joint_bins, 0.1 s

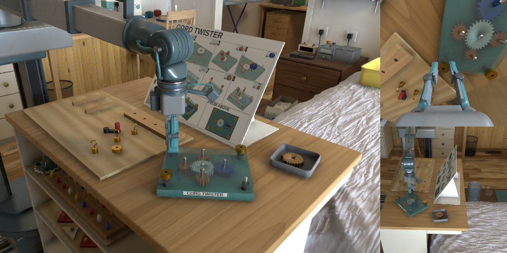R joints -5 84 179 179 0 -85 132, 861 67 57, 0 0 -100, 79 -61 0, 25. Torso joints 675. Base. Camera 1342 -390 430, -61 66 -44, 73 69 2

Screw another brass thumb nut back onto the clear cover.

128 128 128 128 128 128 84 159 128 128 128 128
